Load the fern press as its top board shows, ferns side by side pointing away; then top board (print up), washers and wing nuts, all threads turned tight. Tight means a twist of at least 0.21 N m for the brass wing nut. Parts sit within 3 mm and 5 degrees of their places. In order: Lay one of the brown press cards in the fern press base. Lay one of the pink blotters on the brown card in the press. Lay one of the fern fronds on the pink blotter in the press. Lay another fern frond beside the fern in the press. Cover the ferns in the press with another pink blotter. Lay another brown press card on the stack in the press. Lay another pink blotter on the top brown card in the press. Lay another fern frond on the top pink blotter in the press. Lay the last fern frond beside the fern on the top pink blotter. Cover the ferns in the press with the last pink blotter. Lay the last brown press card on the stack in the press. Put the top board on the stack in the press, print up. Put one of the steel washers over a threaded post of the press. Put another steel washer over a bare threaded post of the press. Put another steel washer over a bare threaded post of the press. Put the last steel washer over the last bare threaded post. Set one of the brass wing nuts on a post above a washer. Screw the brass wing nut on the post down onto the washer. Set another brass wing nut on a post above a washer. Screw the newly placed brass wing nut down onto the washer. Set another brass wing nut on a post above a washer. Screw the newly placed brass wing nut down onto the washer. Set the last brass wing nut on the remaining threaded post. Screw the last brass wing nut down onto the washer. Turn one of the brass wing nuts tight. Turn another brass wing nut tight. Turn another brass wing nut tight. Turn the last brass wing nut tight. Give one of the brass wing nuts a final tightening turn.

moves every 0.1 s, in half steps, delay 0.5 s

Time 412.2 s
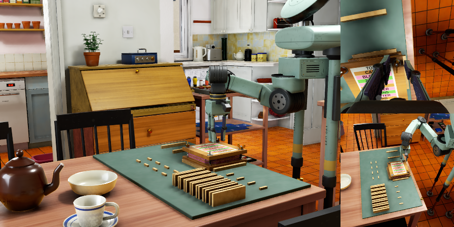C510 R545595648500600500592500538030e557545737

R500500500500598500500
R502500499500612500500
R502500499500614500500
R502500499500612500500e516462499
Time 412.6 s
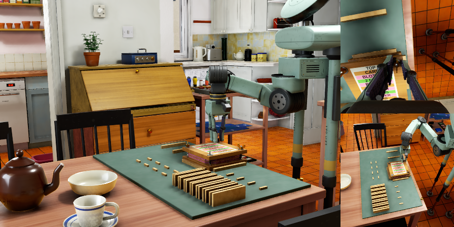C510 R545595648500600500593500538021e557545737

R502500499500612500500e507484500
R500500500500612500500e502496499
R500500500500614500500e500498500
R500500500500614500500e500496497
